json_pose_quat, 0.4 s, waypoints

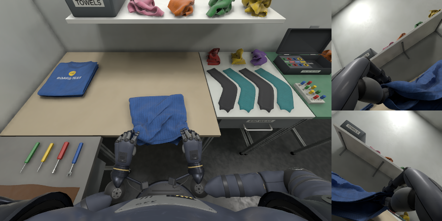R 385 -83 52, 91 13 -38, 38 5 92, 0, tips 15 39 126, 22 52 126, 9 55 128, -13 47 121, -28 49 110. L 371 133 65, 90 -14 -42, -41 7 -91, 0, tips 15 -37 125, 22 -52 126, 1 -50 126, -12 -47 122, -27 -49 109. Base. Head 0 54. Camera 123 0 598, 58 0 -81, 0 -100 0
{"right": {"position": [0.385, -0.083, 0.052], "rotation": [0.363, 0.544, 0.629, 0.421], "gripper": 0.000, "thumb": [0.015, 0.039, 0.126], "index": [0.022, 0.052, 0.126], "middle": [0.009, 0.055, 0.128], "ring": [-0.013, 0.047, 0.121], "little": [-0.028, 0.049, 0.110]}, "left": {"position": [0.371, 0.133, 0.065], "rotation": [0.352, -0.548, 0.640, -0.409], "gripper": 0.000, "thumb": [0.015, -0.037, 0.125], "index": [0.022, -0.052, 0.126], "middle": [0.001, -0.050, 0.126], "ring": [-0.012, -0.047, 0.122], "little": [-0.027, -0.049, 0.109]}, "base": [0.000, 0.000, 0.000], "head": [-0.001, 0.950]}

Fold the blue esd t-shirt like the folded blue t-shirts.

{"right": {"position": [0.374, -0.083, 0.025], "rotation": [0.368, 0.540, 0.624, 0.428], "thumb": [0.019, 0.078, 0.105], "index": [0.019, 0.031, 0.116], "middle": [0.005, 0.040, 0.120], "ring": [-0.013, 0.048, 0.121], "little": [-0.028, 0.050, 0.110]}, "left": {"position": [0.362, 0.133, 0.049], "rotation": [0.367, -0.537, 0.628, -0.426], "thumb": [0.020, -0.074, 0.105], "index": [0.019, -0.029, 0.115], "middle": [0.005, -0.039, 0.120], "ring": [-0.012, -0.047, 0.121], "little": [-0.028, -0.050, 0.109]}}
